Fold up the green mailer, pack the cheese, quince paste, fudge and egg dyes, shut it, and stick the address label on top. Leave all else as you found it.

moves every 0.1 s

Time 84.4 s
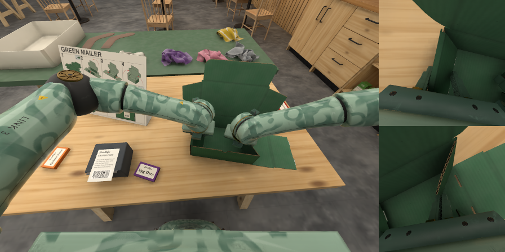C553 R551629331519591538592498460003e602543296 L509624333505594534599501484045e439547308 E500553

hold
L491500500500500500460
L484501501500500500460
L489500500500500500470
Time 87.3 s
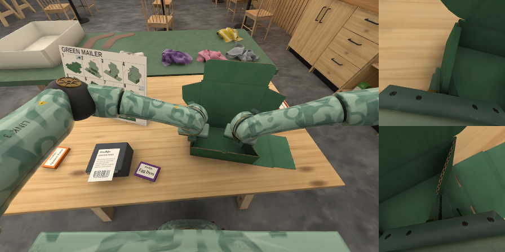C553 R551628330519591536592497460003e603543297 L505629333505594533599501484010e435551308 E500553

R499454495502500500506
R504444493501500501500
R515454493498499501500
R532478492495497501500
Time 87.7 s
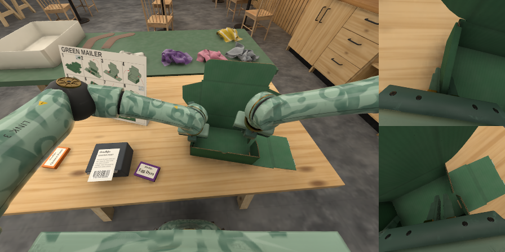C553 R556607327516592536593498462008e610531292 L505629333505594532599500483010e435551308 E500553

R548502489492495501500e541500459
R555513488490495502500
R554515488490495502500
R555516488490495502500
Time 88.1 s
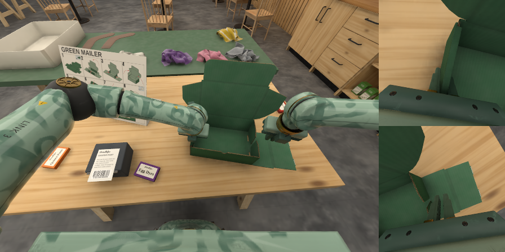C553 R580613321511596524595496470008e627533272 L505629333505594532599501483009e435551308 E500553

R555516488490495502500
R556516488490494502500
R554515488491494501500
R551517488491495501500
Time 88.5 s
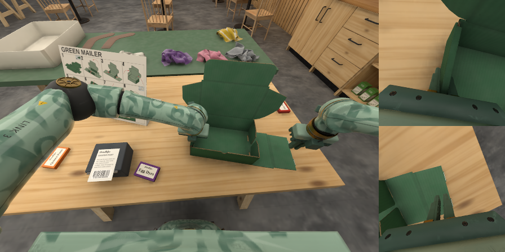C553 R602619316507599512597495478008e635537254 L505629333505594532599501483009e435551308 E500553

R546520490491495501500
R530522494494497501500
R514523497
R503517500
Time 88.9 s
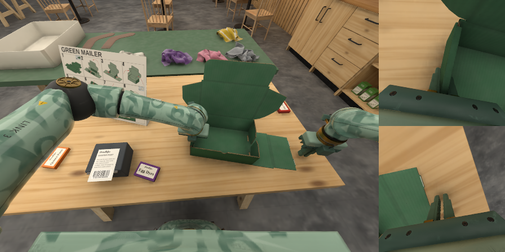C553 R616630313505600503598495483008e635539252 L505629333505594532599501483009e435551308 E500553

R500511501
R500508501
R500508500
hold
hold
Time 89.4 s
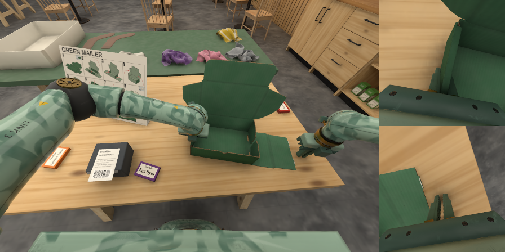C553 R616631314505600504598496483008e635540253 L505629334505595532599500484010e436551308 E500553

R499507500499500499537
R497505500
R489506501500500501500
R487505502
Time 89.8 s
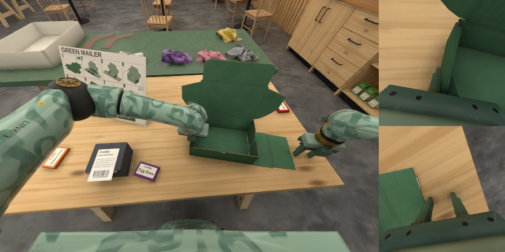C553 R616631313506600503598494483042e635540253 L504629334504595532599501484010e435551308 E500553

R487502502500500503500
R491498502501500506500 L499512501
R494495502502500513500
R491491502504500522500
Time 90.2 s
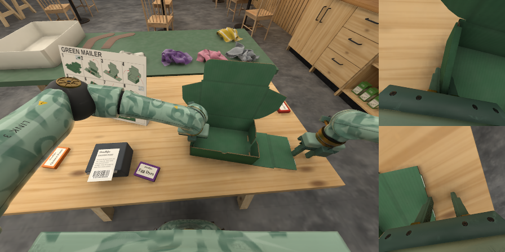C553 R614630313496600504599504483043e636539251 L505629333505594532599501483010e435551308 E500553

R488488503506500528500
R486485504507500531500
R485482505508500528500
R484478506508500522500
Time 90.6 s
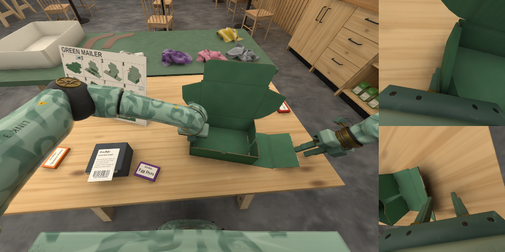C553 R611625313461591512590541485044e637540243 L505629334505594532599501483010e435551308 E500553

R482474506507501515500
R480472506506501509500
R475472506504501505500
R470473507504501503500
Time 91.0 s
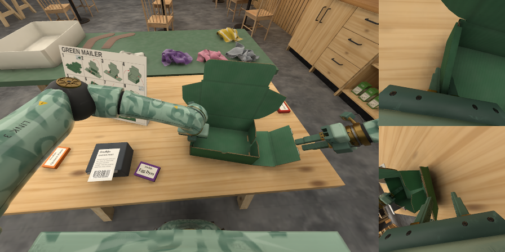C553 R603612315444580521580559490045e638539238 L505629334505595532599501483009e435551308 E500553

R464477508504501501500
R464483508503501500500
R477491505
hold
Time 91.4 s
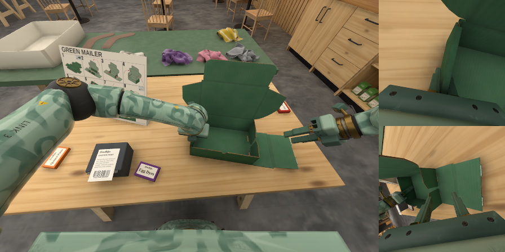C553 R589604318444579526580560491045e638538237 L505629333505595532599501483009e435551308 E500553

R500500501
R500500501500500500500
hold
hold
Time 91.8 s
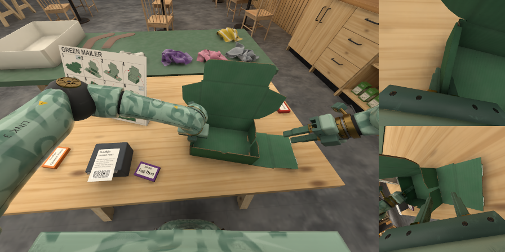C553 R589604318444579526580560492045e638538238 L505629333505595532599501483009e435551308 E500553

hold
hold
R500501502
R500502502
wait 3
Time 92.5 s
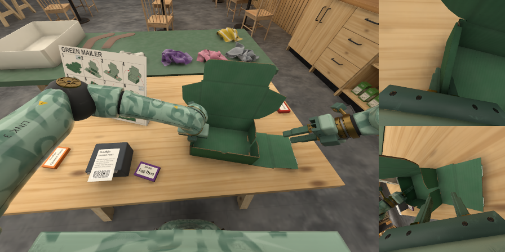C553 R589604318444579526580560492045e638538238 L505629333505595532599501483009e435551308 E500553

R521512497497500491500
R543523493493500483500
R549526491491501481500
R548526491491501479500
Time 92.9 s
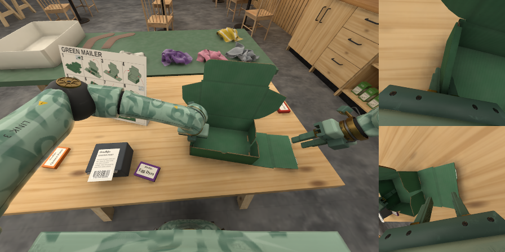C553 R604612315461590519590542487045e638538238 L505629333505595532599501483009e435551308 E500553

R542529492491500477500
R533531494491500477500
R518529498493500480500
R506526500495500483500e496502525
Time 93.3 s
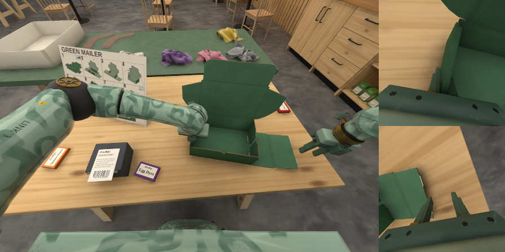C553 R617625313491599507598510483045e637540245 L505629333505595532599501483009e435551308 E500553

R499520501497500489500
R498513501498500494500
R499508499
R500503501
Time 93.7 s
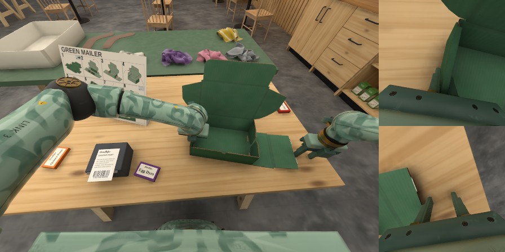C553 R617631312502600504599499483045e636540251 L505629333505595532599501483009e435551308 E500553

hold
hold
R495501502
R489500503501500502500
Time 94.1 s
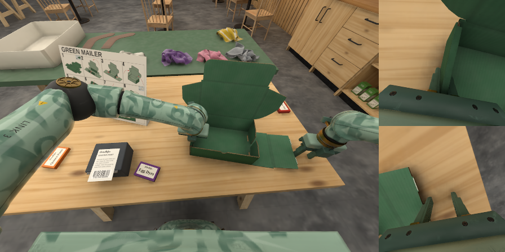C553 R616631313502600504599499483045e636540251 L505629334505595532599501483009e435551308 E500553

R489499503502500508500
R493498502502500514500
R494496502502500517500
R492494502503500519500
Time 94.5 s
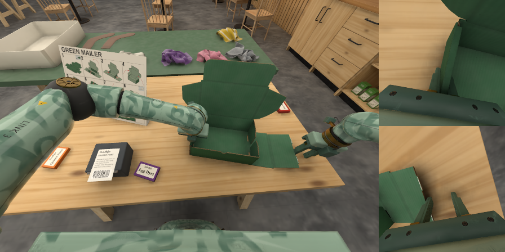C553 R612629313480598507596521483044e636540248 L505629333505595532599501483010e435551308 E500553

R489491503505500524500
R487488504507500527500
R487484504507501522500
R487481505506501515500
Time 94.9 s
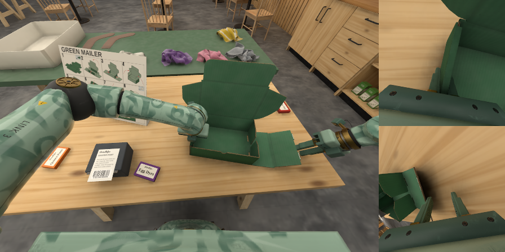C553 R607623315449584516583553487045e637540244 L505629333505595532599501483009e435551308 E500553

R485478504505501510500
R483475504505501505500
R479472505504501502500
R475473506503501500500
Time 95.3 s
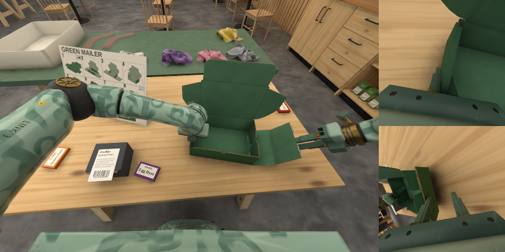C553 R599611316443579523580560489045e638539238 L505629334505595532599500483009e435551308 E500553

R471476507503501500500
R469480507503501500500
R479489505502500500500
R492497502
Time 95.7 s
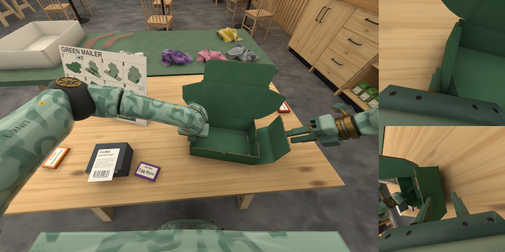C553 R589604318444579526580560491045e638538238 L505629333505595532599501483009e435551308 E500553

hold
hold
R489502503501500504540
R477503506502500507540
R466505508502499508530
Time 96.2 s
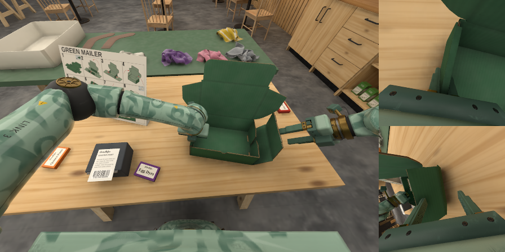C553 R584605319440575527576564492085e638539239 L505629333505595532599501483009e435551308 E500553

R459508509502499508500
R461512508502500504500
R469516506501501498500e495502524
R476515504501502491500
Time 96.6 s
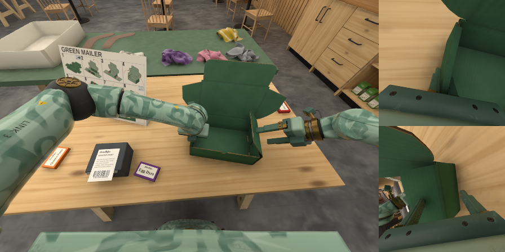C553 R567609322435570529572569494090e636540249 L505629333505595532599501483009e435551308 E500553

R483513503501502484500
R486510502500503479500
R490507503500504478500
R496503504500503485500
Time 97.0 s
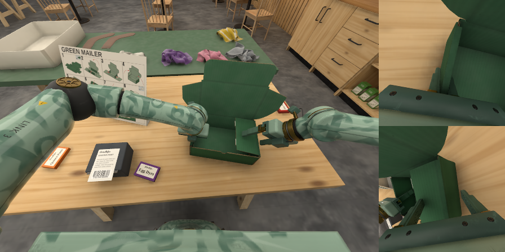C553 R561614323457585532588547491090e633539260 L505629333505595532599501483009e435551308 E500553

hold
hold
R501501502
R501501502500500499460
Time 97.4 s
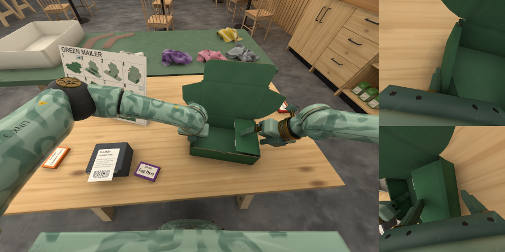C553 R560614323462587532590543490090e632538262 L505629333505595532599501483009e435551308 E500553

R502502502501501499460
R503502502501501498467
R502501501
R501502501501500498497
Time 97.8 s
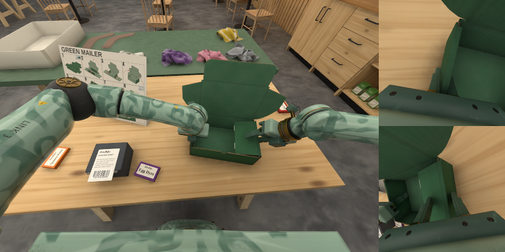C553 R561614323464587534591541490044e632539262 L505629333505595532599501483009e435551308 E500553

R501505502501501494500
R500509503500502489500
R501515505500503483500
R502519506501504478500
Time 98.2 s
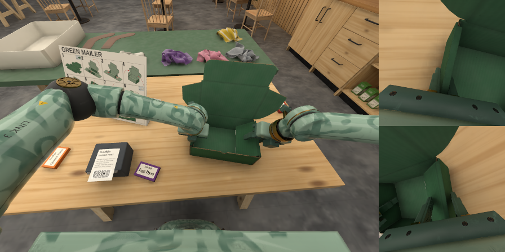C553 R561618324483592536596523487043e629539268 L505629334505595532599501483009e435551308 E500553

R502520505500504478500
R501518504498504480503
R501510503498502488500
hold
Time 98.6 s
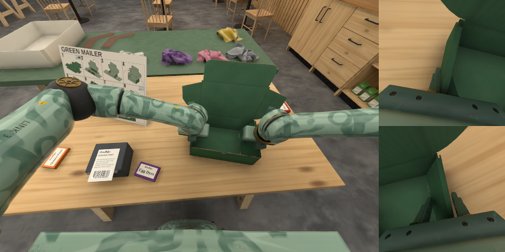C553 R562624325505594535599501483046e620541282 L505629333505595532599501483009e436551308 E500553

R501502500500500499500
hold
R500501501
hold
hold
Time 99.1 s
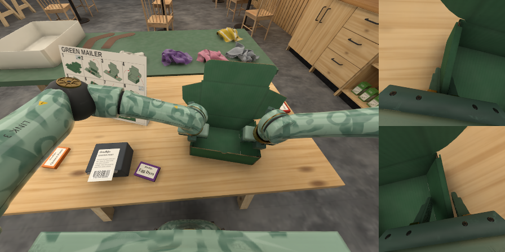C553 R562624326506594535599500483046e619541283 L505629333505595532599501483009e435551308 E500553

R508502500500500500460
R514502500500500500460
R511501500499500500466
L498512501
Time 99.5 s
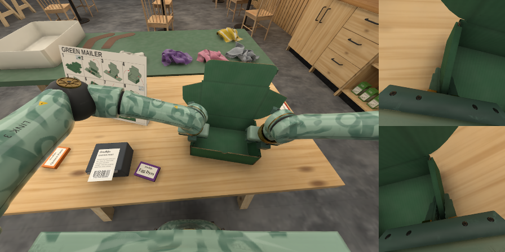C553 R565624325503594535599503483013e622541279 L505629333505595532599500483010e435551308 E500553

hold
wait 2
R501503501500500499497
hold
hold
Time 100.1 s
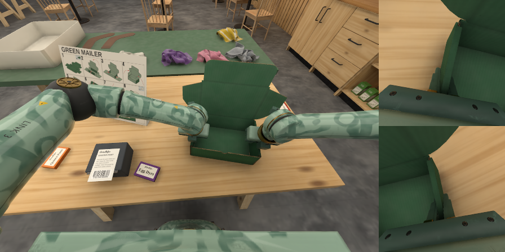C553 R565624325506594534599500483009e622541280 L505629333505595532599500483010e435551308 E500553

R501503501500500500508
hold
R501503501500500500508
hold
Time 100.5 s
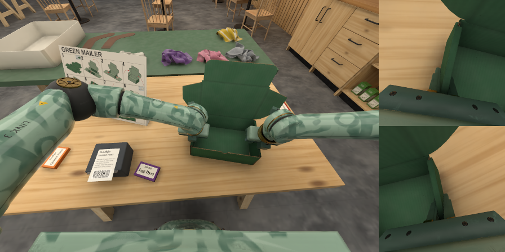C553 R565624325505594534599501483009e622541280 L505629333505595532599500483010e435551308 E500553

hold
hold
R501509501e497501503
R501516501
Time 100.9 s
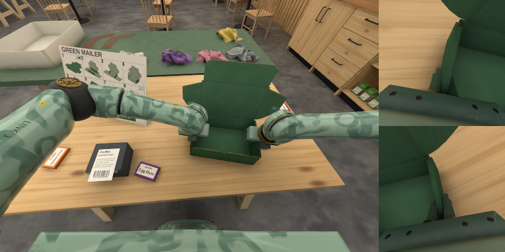C553 R565624326505594535599500483009e621541280 L505629333505595532599500483010e435551308 E500553

R501519501
R501520501499501500508
R501517501
R501514501
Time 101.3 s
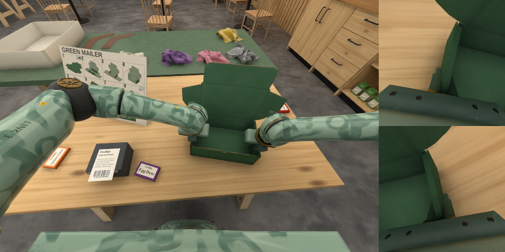C553 R565629326505594534599501483010e620543282 L505630334505595532599500484010e436551308 E500553

R502514501
R502515502
R502515502
R502515502
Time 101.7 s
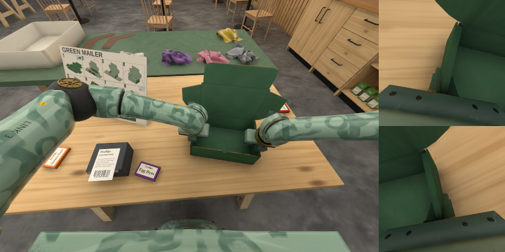C553 R565629326505594533599500483010e620543282 L505630334505595532599500484010e436551308 E500553

hold
hold
hold
R500501502500500500500 L500501502500500500500
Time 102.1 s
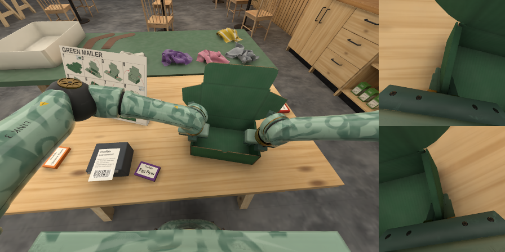C553 R565629326505594532599500483009e620543282 L505630334505595532599500484010e436551308 E500553

hold
hold
hold
R500502500
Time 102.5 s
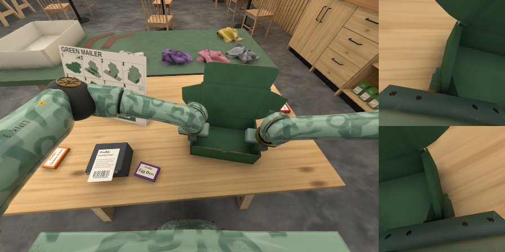C553 R565629325505595532599500483009e620542281 L505629333505595531599500484010e435551308 E500553

hold
R500500500500500500500 L500500500500500500500
hold
hold
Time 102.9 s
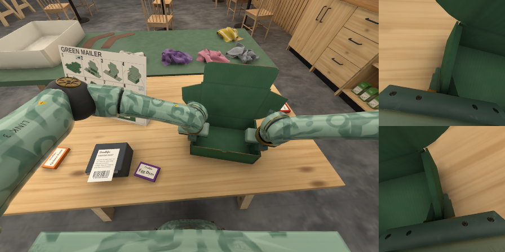C553 R565629325505595531599501483010e620542281 L505629333505595531599500484010e435550307 E500553

hold
R500500500500500500526 L500500499500500500526
hold
hold
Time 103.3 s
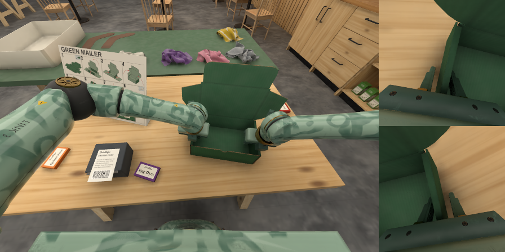C553 R565629325505595531599501483035e620542280 L505629333505595531599500484033e435550307 E500553

L500501500
L500500500501500500500
R500487499503500499500 L499486499503500500500
R500469497504500499500 L498467497503500500500
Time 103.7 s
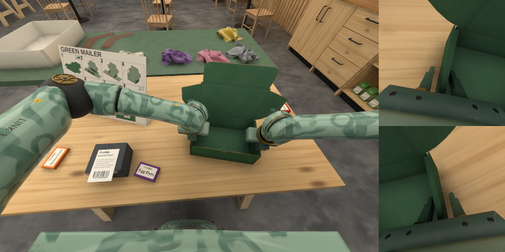C553 R565624325505594534599500483035e621541279 L505624333505594533599500484036e435549307 E500553

R501454495 L496452495
R503447494500499500500 L495446495
R517455487497495499500 L479458494
R535472477494489498500 L457479491498500501500
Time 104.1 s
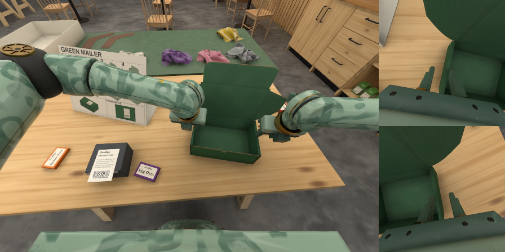C553 R569606322505594534599500487035e627533271 L500606331505594534599500484036e428535308 E500553

R545483470492486499500 L444493489497499501500
R548488467491485499500 L441498489497499501500
R550489467491484498500 L439500489497499501500
R551489467491484498500 L438501489497499501500
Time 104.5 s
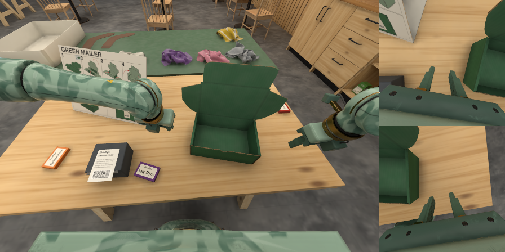C553 R593599306500598521599497513035e638536242 L472604326504595530599500485036e403533300 E500553

R547490469492485498500 L438501489497499501500
R542491472493487498500e498515458 L439500489497500501500
R529494481495491499500 L439501489497500501500
R512498493497497499500 L439501489497499501500
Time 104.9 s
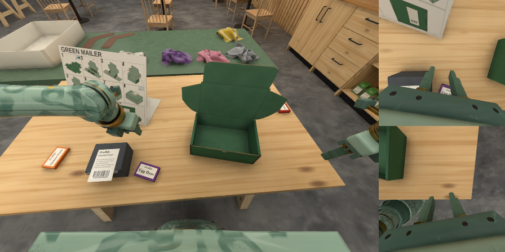C553 R608595297498599514596498529035e638542223 L445604321504596526599500485036e380534282 E500553

L439502490497499501500
R500501500 L438504489497499502500
L439506488497499502500
L439507488497499501500
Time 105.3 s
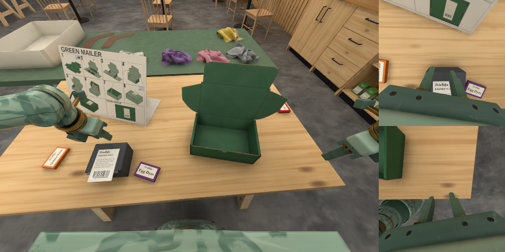C553 R608595297499599513596497528035e638541223 L419606317503597522599500486036e366536259 E500553

L439507489497499501500
L439507489497499501500
L440507489497500501500
L440507489497500501500
